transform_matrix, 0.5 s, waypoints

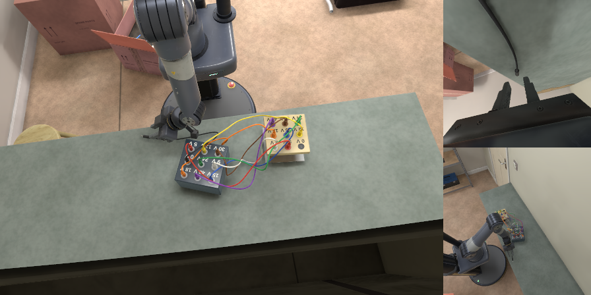R 361 -145 51, -10 -73 -67, 99 -12 -2, 29. Base. Camera 809 127 968, -36 -4 -93, 9 99 -8
matrix: 0.069 0.992 -0.102 0.361 0.669 -0.122 -0.733 -0.145 -0.740 -0.017 -0.673 0.051; gripper: 0.029
base: 0.000 0.000 0.000

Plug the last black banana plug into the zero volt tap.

matrix: 0.108 0.988 -0.111 0.358 0.660 -0.155 -0.735 -0.177 -0.744 0.006 -0.669 0.015
